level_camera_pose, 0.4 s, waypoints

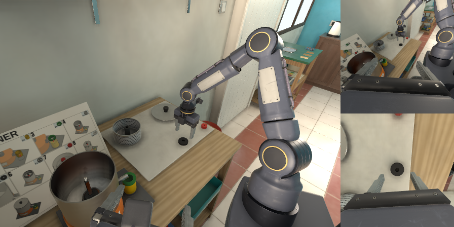R 102 613 692, 0 100 0, 77 0 -64, 74. L -13 320 173, 12 47 88, 97 14 -21, 110. Base. Camera 689, 3 59 81, 100 -5 0
R526653423500600500577500436074 L497580293512547588597514479110 B500500500

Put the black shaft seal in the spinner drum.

R526665423499600500577501436059
